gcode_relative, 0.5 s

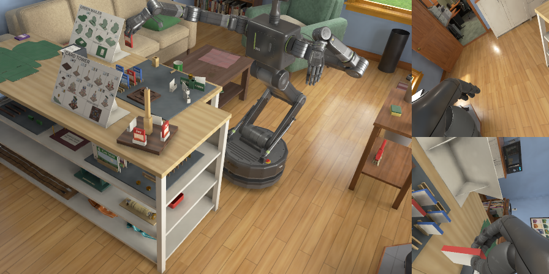R 663 -563 286, 5 -58 -81, 100 9 0, 8, tips 15 33 124, 24 55 126, 6 57 125, -10 43 56, -22 42 51. L 276 427 294, 0 0 -100, -86 -50 0, 96, tips 15 12 123, 21 -106 124, 4 -106 125, -13 -107 122, -28 -104 102. Base. Camera 1919 1219 1183, -60 -53 -60, -70 71 7

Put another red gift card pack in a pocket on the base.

T1 G91 G1 X0.2 Y0.1 Z-0.1 A0.0 B0.0 C0.0 S0.0
T2 G91 G1 X0.2 Y0.1 Z-0.1
M100 (base) 45.7 98.8 -7.0
